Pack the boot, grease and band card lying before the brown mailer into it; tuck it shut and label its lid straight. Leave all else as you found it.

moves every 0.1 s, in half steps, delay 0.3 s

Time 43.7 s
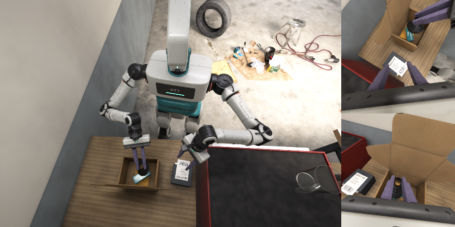C561 R458712283511564424401500486024e397709371 L512705289469593479444500583062e600673314

hold
hold
hold
R497500500 L500500497500502500484
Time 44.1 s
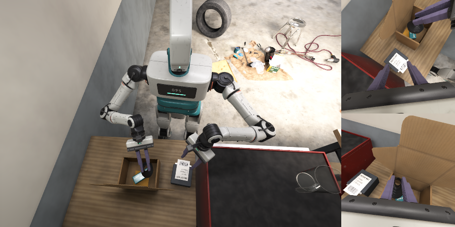C561 R462712281514564425402500482024e398709366 L516705289469593478441500581062e604673318

R476496502500494500500 L492496487497508500500
R453496503498492499500 L483492473496516499500
R442512502500502500500 L475488460496526499500
R442532498502514501500 L469488451493532500500
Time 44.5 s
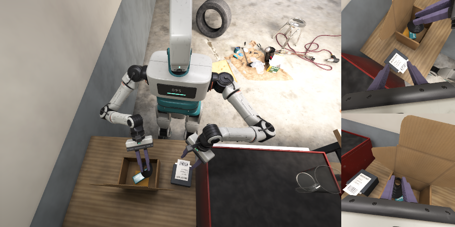C561 R461712281514564425402500481024e398709366 L516705289469593478442500581062e604673318

R464558491502512501500 L467486447492534501500
R488578489500506500500 L464486447493534500500
R497586490 L464486447493534500500
R500584490 L464490447491536499500
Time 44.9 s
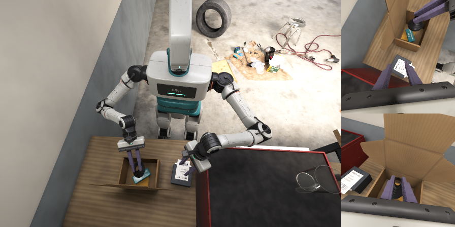C561 R450717281512564424401500485024e391707375 L510702279465592481460504591046e599672316

R501570491 L464490447490536500500
R499554494 L465490450492532501500
R500532497 L469492458493528500500
R501514498500500500525 L476494468493522500500
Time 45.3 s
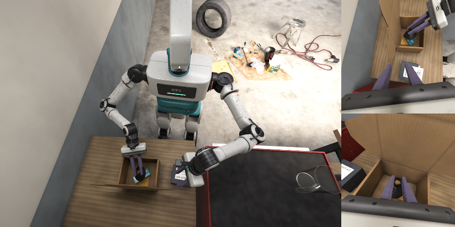C561 R449735279511564424401500486024e392713382 L502699268461591486486509599046e589670312

L487498483
R500500500
L501498498500500500500
hold
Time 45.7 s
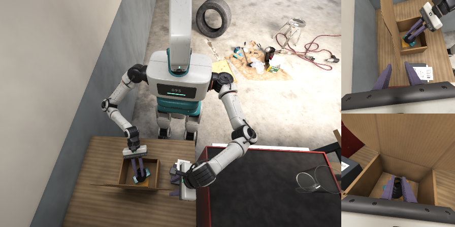C561 R449741278511564424401500486024e394716384 L496698260459591490505513599046e578667309

L500500500
hold
hold
R500482503
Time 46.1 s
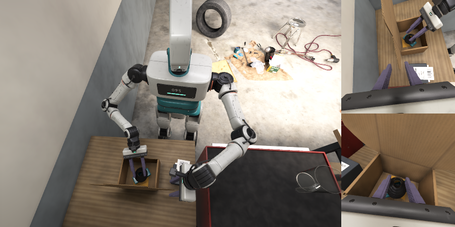C561 R449741278511564424401500486049e394716384 L496698259459591491505513599046e577666309

R499464504499498502497
R498452506504490505500
R497446508506484509500
R490448507508476513500
R480456508510470517500
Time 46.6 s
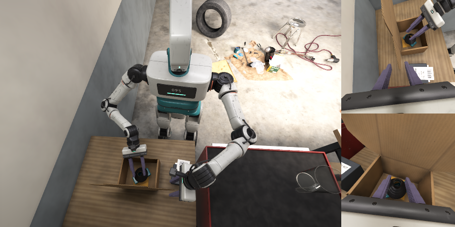C561 R449737279511564424401500486049e393715383 L496698259459591490505513599046e577666309

R468456507512468518500
R461450506512470518500
R453446503512470518500
R449444502512468518500
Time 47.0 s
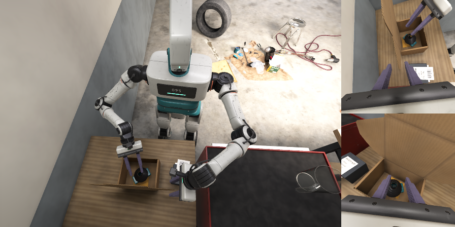C561 R446726280517570430406491468049e387705379 L496698259459591490505513599046e577666309

R443444501512468518500
R440446498512470518500
R437450494512470518500
R440454491512470518500
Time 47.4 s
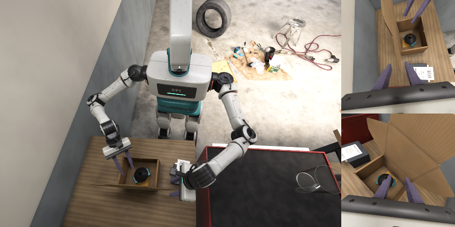C561 R436715281522578441418482446046e382693377 L496698259459591490505513599046e577666309

R441460487512470518500
R442464485513468519500
R444472482513470519500
R450478476512470518500
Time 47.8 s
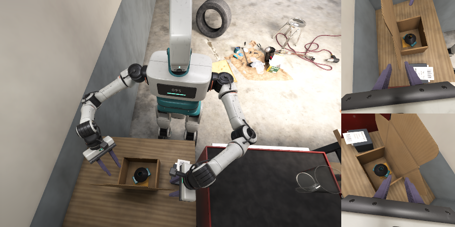C561 R423703280523586454435478427046e382684371 L496698259459591490505513599046e577666309

R454486472512470518500
R458492470513470519500
R465502467513470519500
R469508465512470518500
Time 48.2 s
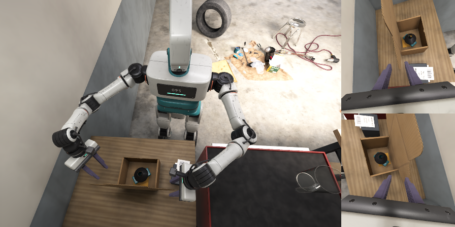C561 R411697276521592468458479412046e387674360 L496698259459591490505513599046e577666309

R475510467508476516500
R483510473507482515500
R489506485503490510500
hold
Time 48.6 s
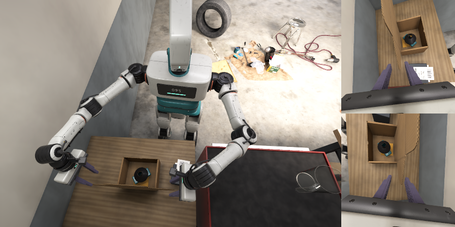C561 R403696269515597482483485403046e397664349 L496698259459591490505513599046e577666309

hold
hold
R502514497 L496512499
R505526496 L488524499
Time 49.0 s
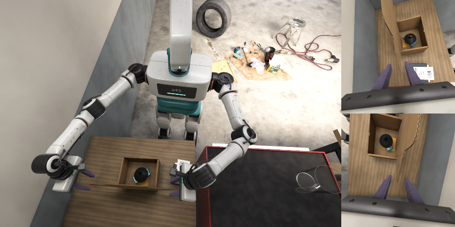C561 R400697266510599486492487401046e403659344 L496698259459591490505513599046e577666309

R504536498 L482536497
R502542497500500500460 L481540499500502500460
R503536502500500500460 L485536504500502500460
R504526508500500500460 L491526509500500500460
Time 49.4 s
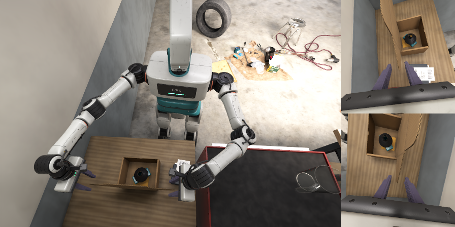C561 R401700265509599486492487401046e403661344 L495700259459591490505513599046e577668309

R503516512 L495516514
R502508514500500500470 L498508513500498500464
R502506514501504498500 L499504512500494500500
R502504511500512497500 L499502512499490502500
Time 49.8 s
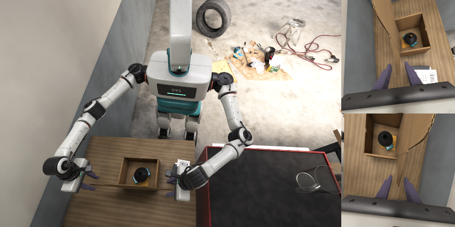C561 R401708266509599486492487401029e400666346 L491708260459591491506513599036e576671309

R505504516501522496500 L498504516500480503500
R506506522501530496500 L498504520501470506500
R510506524499534494500 L495504524501464506500
R511506525500536493500 L494504523501464506500
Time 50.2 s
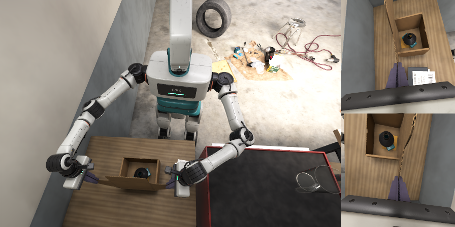C561 R402709269509599485488487402002e397669349 L491709263459590488501513599002e578673310

R512506524502536494500 L491504523501464506500
R515506523502536494500 L489504522501464506500
R515506523500536493500 L488504521501464506500
R516506522500536493500e483504520 L486502522502464504500
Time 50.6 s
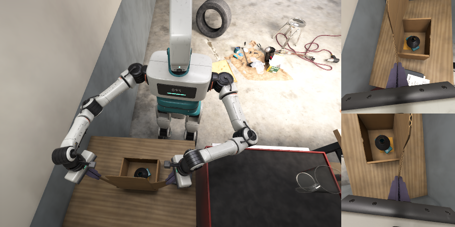C561 R403709274508598483463487408002e392673354 L491710268460589478476513596002e583675311

R519504521502536494500e486502519 L485502521502464504500
R520504520502536494500 L483502520502464504500
R522504518501536496500 L482502519501464506500
R523504516499536494500 L482502519501464506500
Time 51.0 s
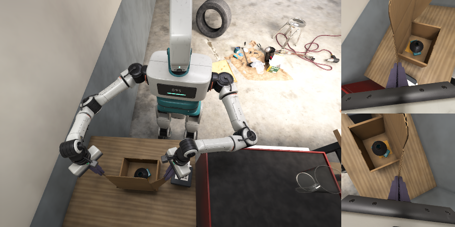C561 R406710279507598480439488422002e388676359 L489710273464587467450512586002e582676311

R523504516500536493500 L481502516502464504500
R524504515502536494500e495498506 L479502515502464504500
R525504513501536496500e494490505 L479502512502464504500
R525504510499534494500e496492502 L479502512502466504500
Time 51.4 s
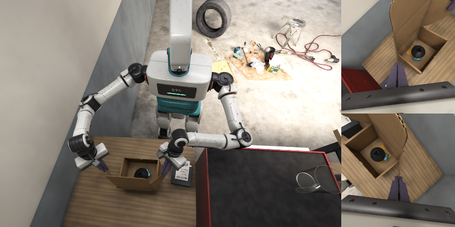C561 R411711284505597478417491445002e386678363 L485711277472586457425508565002e573676310

R526502509499534494500e502502497 L477500511502466504500
R527502507500536493500 L476500510502464504500e449488502
R526502504499536494500 L477500508501464506500e449474502
R528502503499536494500e504490491 L477502508501464506500e453466503
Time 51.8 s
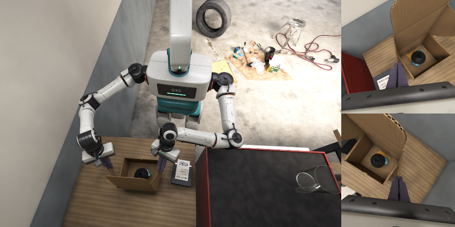C561 R416711286502597477406494467002e385676363 L481711280481585452411506546002e565676309

R527502500499536494500e504486491 L476500505501464506500e451466506
R524504500499534494500 L476502505499466504500e451470509
R519510504491526496500 L481508509491474506500e465472507
R512520511481516499500 L489516515482484504500e479478505
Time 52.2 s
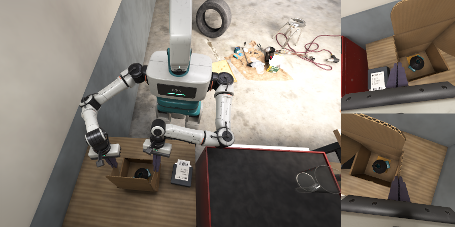C561 R422711287499597476400498494002e386676362 L475712282491585448402502519002e554671310

R504528518473508500500 L496524519473494503500e488482503
R500534520467502501500 L500528520469498502500e488484503
R499538522466498503500e465528579 L502532521467500501500e478486504
R499538519469498502500 L503532520467500501500e470482511
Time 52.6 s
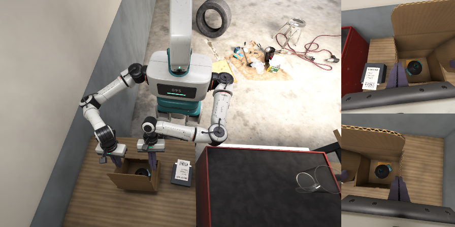C561 R426713289497595469401501514002e385678364 L472714284499581441400498499002e546665312

R498534516474500501500 L501528516473502500500e466486513
R499524512482500502516 L500520510480500500500e465484514
R500516507492500501500 L501512506489500502500e479492509
L500504503497500500500e496496502
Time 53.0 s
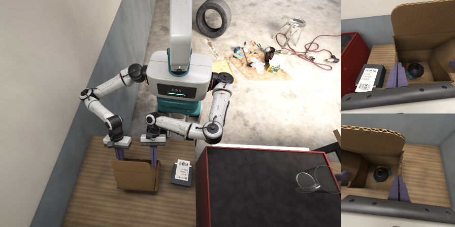C561 R427721293496583445401503513002e377683381 L472721288498563422400496500002e541662313

hold
hold
hold
hold
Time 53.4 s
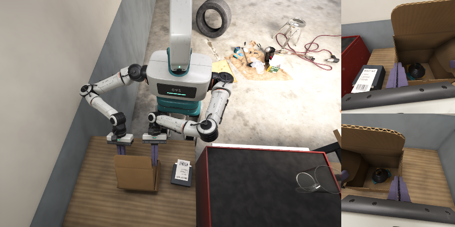C561 R426725294495577437401504512014e375684388 L472724290497555416400496501002e537660315

hold
R503478517
R504454532500498500482
R508428533503492502500
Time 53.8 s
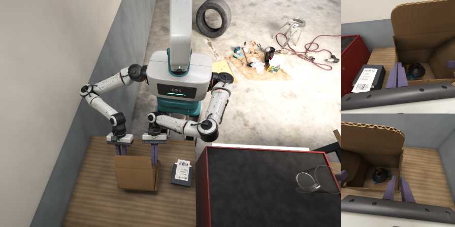C561 R426724294495578437401504512018e375684387 L472723290497555417400496501002e537660315

R516410526506486505500
R522400514506480505500
R525396503505474504500
R527398497502470501500
